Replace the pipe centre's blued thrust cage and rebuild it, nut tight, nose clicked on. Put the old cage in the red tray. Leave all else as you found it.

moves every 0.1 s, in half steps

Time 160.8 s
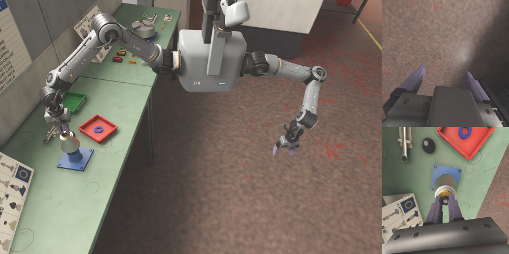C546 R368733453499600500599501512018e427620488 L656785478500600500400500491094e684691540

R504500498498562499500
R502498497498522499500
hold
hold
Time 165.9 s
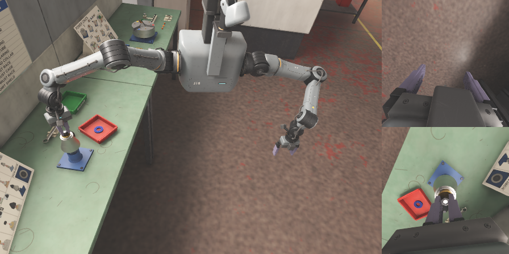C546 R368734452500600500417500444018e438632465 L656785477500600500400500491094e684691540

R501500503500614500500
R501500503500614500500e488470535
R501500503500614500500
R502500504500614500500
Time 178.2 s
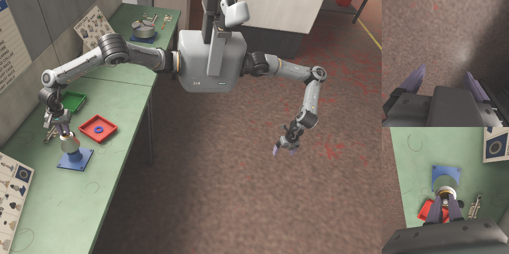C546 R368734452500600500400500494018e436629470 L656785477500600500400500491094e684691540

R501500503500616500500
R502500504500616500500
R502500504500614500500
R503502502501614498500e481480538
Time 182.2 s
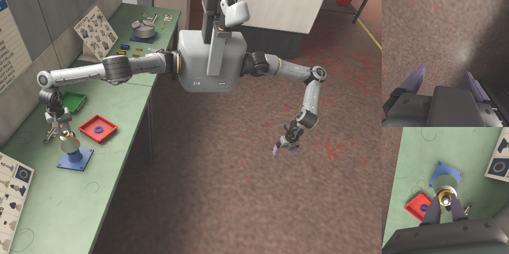C546 R368735453500600500418500443027e440643458 L656785478500600500400500491094e684692540

R500500500498436499500
R500500500500478500500
R500500500
hold
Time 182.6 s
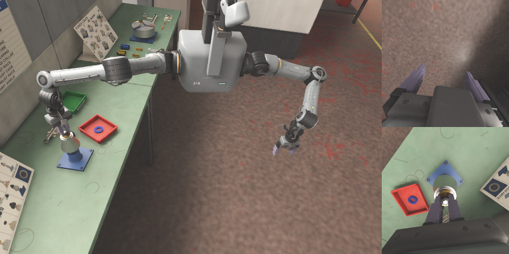C546 R368735452500600500437499422019e440644458 L656785478500600500400500491094e684692540

hold
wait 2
R502500501501546498500
R502500501501594498500e495470518
R502500501500610500500
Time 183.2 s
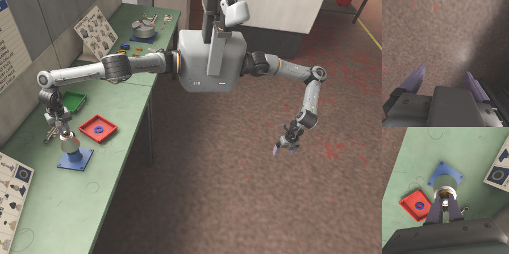C546 R368735452500600500415500448018e439641459 L656785477500600500400500491094e684691540

R502500501500610500500
R502500501500610500500
R502500501500610500500e490464529
R502500501500610500500
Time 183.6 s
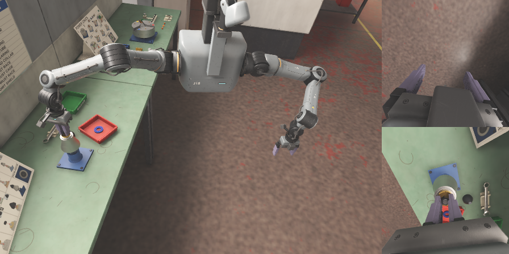C546 R368735452500600500404500529018e438634464 L656785477500600500400500491094e684691540

R502500501500610500500
R502500501500610500500
R502500501500610500500
R502500501500610500500
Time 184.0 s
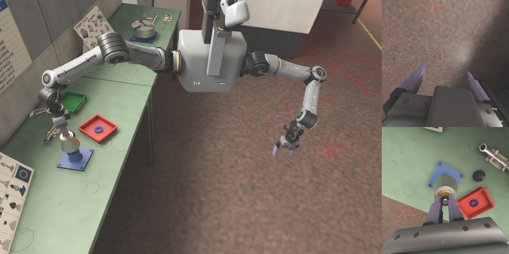C546 R368735452500600500457500590018e435628471 L656785477500600500400500491094e684692540

R502500501500610500500
R502500501500610500500
R502500501500610500500e483478539
R502500501500608500500
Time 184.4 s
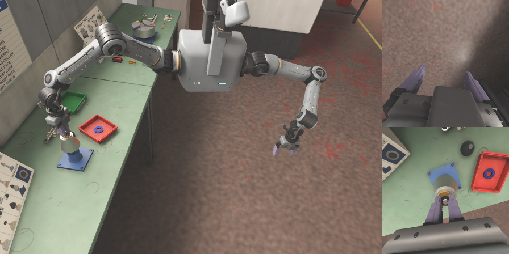C546 R368735453500600500539500592018e432623478 L656785477500600500400500491094e684692540

R502500501500610500500
R502500501500610500500
R502500501500610500500
R502500501500610500500
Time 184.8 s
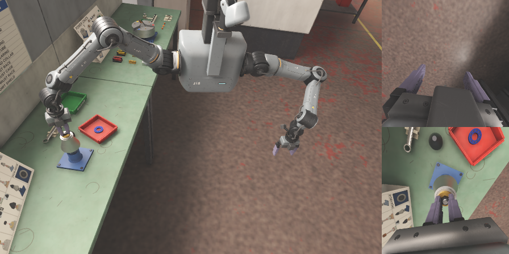C546 R368735453500600500590500543018e428621486 L656785477500600500400500491094e684691540

R502500501500602500500e488496521
R502500501500564500500
R502500501500524500500
hold
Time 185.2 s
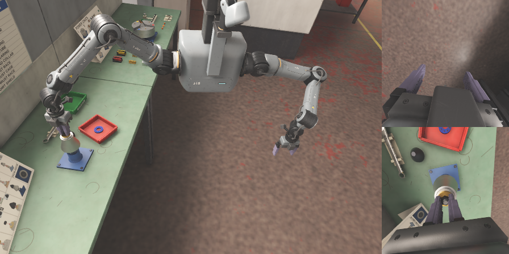C546 R368735453500600500599500485018e426620488 L656785478500600500400500491094e684691540

hold
R502500501500500500516
hold
hold
hold
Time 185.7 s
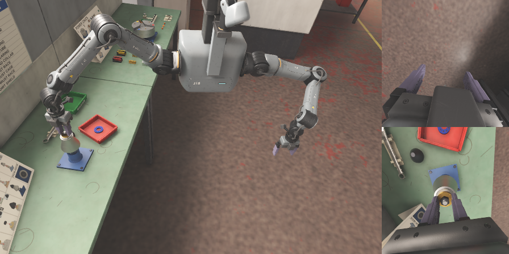C546 R369735453500600500599500484035e426620489 L656785478500600500400500491094e684692540

R498500499
hold
hold
hold
R499474502
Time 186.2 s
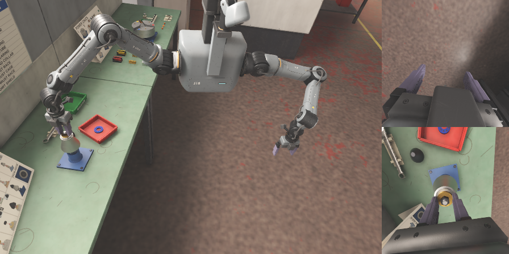C546 R368735453500600500599500485034e426620488 L656785478500600500400500491094e684692540

R493448507500500500506
R477450526
R460470548e499494512
R448490566e485506511
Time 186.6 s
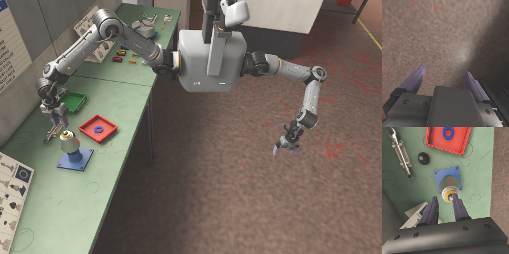C546 R364726458500600500599500485034e428617492 L656785478500600500400500491094e684692540

R439504575500498500500e471514521
R435512577e462522527
R437518578e462528517
R440526573e462534510
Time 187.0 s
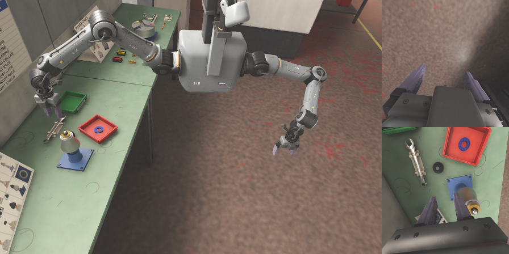C546 R350728475500600500599500486040e421621496 L656785478500600500400500491094e684691540

R445534566e458540515
R451546561
R454556556500498500500e457552514
R459568549e456560508
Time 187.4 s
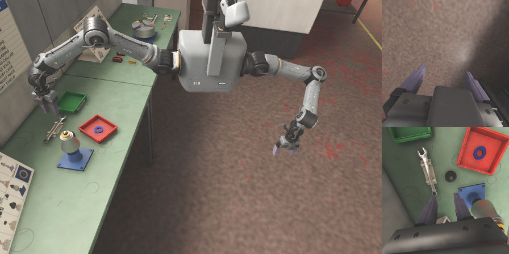C546 R338738489500600500599500486040e411631500 L656785478500600500400500491094e684691540

R462578544e456566511
R465586544
R467588541
R468590539499498502500
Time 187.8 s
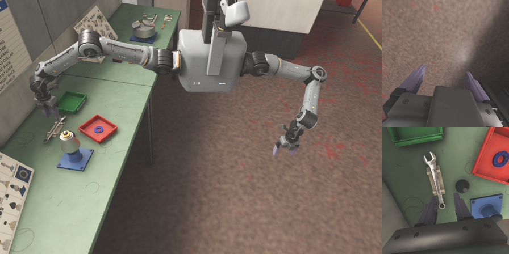C546 R331756499501600500599499486040e401647504 L656785478500600500400500491094e684692540

R470586537
R473574532
R479556524
R489530512
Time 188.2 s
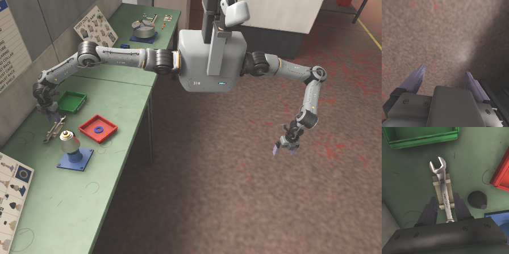C546 R325772506501600500599499487040e396663510 L656785478500600500400500491094e684691540

R496508502
hold
hold
R502522501
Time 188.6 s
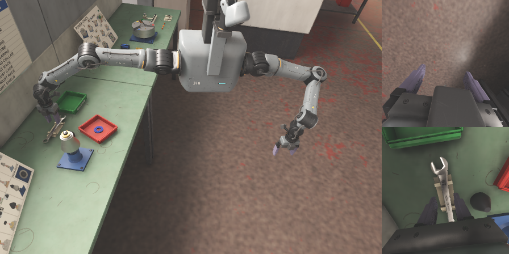C546 R324773506500600500599500487040e395664510 L656785478500600500400500491094e684692540

R502540501
R502542501
R501534498
R501528498500498500500
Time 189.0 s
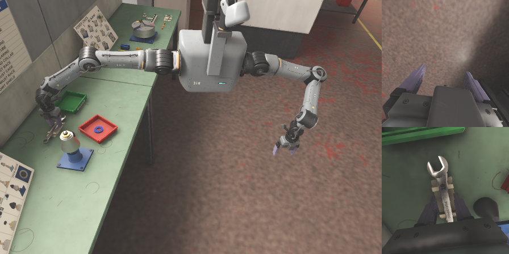C546 R325782506500600500599500487040e395670512 L656785478500600500400500491094e684692540

R500520500
R500512500
hold
hold
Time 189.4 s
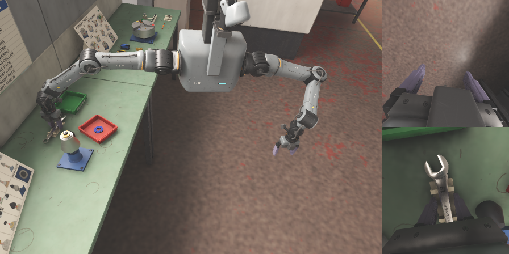C546 R325785506500600500599500488040e394673513 L656785478500600500400500491094e684692540

R500498500502500501460
R500500500
hold
hold
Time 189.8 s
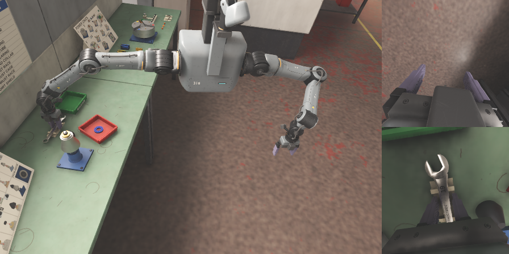C546 R325785506500600501599500488026e394672512 L656785478500600500400500491094e684692540

hold
hold
hold
hold
R501470498
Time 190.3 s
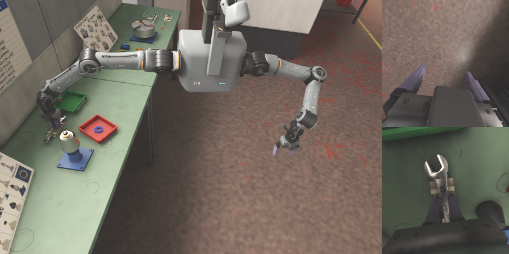C546 R325784506500600501599500488020e394672512 L656785478500600500400500491094e684692540

R501440498498498499500
R501422496498486499500
R507420497500472500500
R512424493500456500500
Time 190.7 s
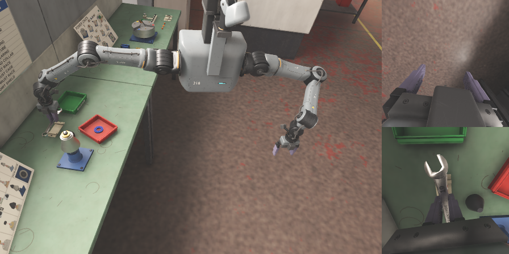C546 R326768505499600500600501503020e397660508 L656785478500600500400500491094e684692540

R514428490500442500500
R516428491501436498500
R517428490501434498500
R518430491500434500500
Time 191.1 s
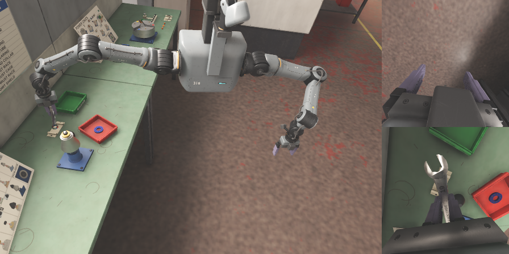C546 R330752503499600500587500550020e401649502 L656785478500600500400500491094e684692540

R520432489500434500500
R521438488501436498500
R525444485499436497500e525478466
R530450484498434499500
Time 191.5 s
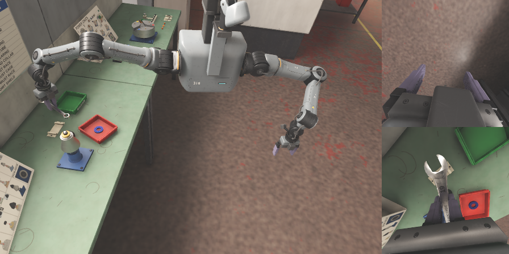C546 R335739501500600500552500586020e407642494 L656785478500600500400500491094e684692540

R534454482500434500500
R539462478501436498500
R543468476501436498500
R546474476500436500500
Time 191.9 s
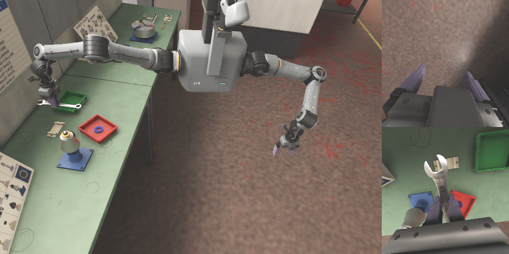C546 R344731496499600500504500600020e415638484 L656785478500600500400500491094e684692540

R551480472498436499500
R555486470499436497500
R558490469501434498500
R560496466500434500500
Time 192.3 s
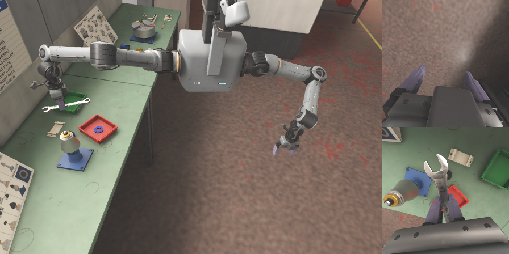C546 R356728489499600500455500589020e425638472 L656785478500600500400500491094e684692540

R564500464500436500500e555490458
R565500465501436498500e556488464
R561498467501436498500e556496464
R555506470501438498500e550492473
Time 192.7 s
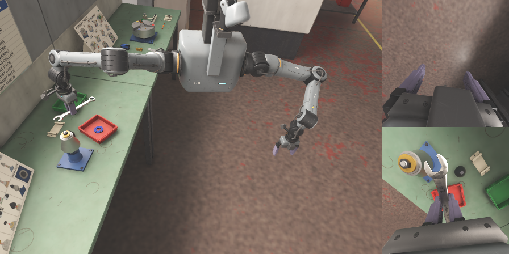C546 R370729481500600500418500558020e437637463 L656785478500600500400500491094e684692540

R550514473500444500500e542496478
R533530484500466500500e524512480
R515542493
R504528498
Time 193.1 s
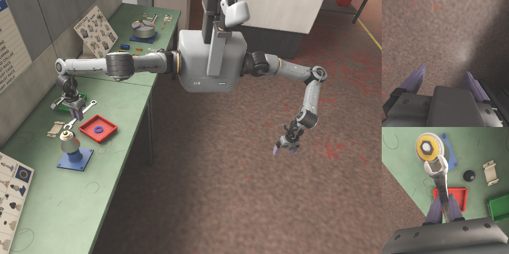C546 R376736478500600500408500539020e443639458 L656785478500600500400500491094e684692540

hold
hold
hold
R497500491
R496502481500498500500
